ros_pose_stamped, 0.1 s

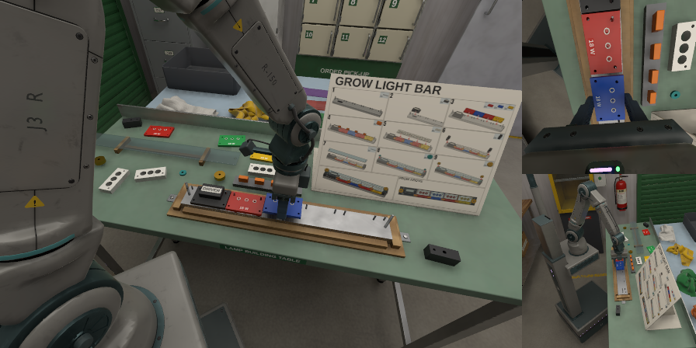R 156 -385 56, 0 0 -100, 77 -64 0, 55. Base. Camera -132 -162 509, 62 -35 -71, -48 -88 1
pose: {position: {x: 0.1564, y: -0.3849, z: 0.0557}, orientation: {x: -0.905, y: -0.426, z: -0.003, w: 0.001}}
gripper: {position: 0.0550}
base: {forward: 0.0000, left: 0.0000, turn_left: 0.000}

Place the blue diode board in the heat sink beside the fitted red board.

pose: {position: {x: 0.1564, y: -0.3850, z: 0.0506}, orientation: {x: -0.905, y: -0.426, z: -0.003, w: 0.001}}
gripper: {position: 0.0450}
